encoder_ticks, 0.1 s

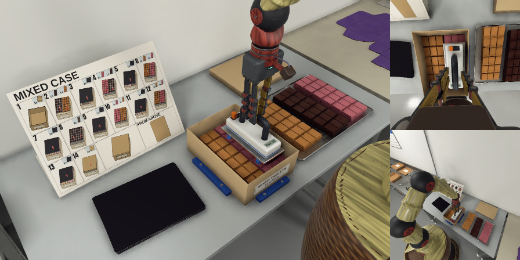R joints 1 4 42 107 1 28 -2, 463 -8 172, -1 0 -100, 0 -100 0, 32. Torso joints 367. Base. Camera -6 545 778, 58 -43 -69, -60 -80 -1
2064,2093,2521,3266,2054,2364,2027,32,367,0,0,2048

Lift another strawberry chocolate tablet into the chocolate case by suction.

2063,2097,2520,3261,2054,2366,2027,33,367,0,0,2048
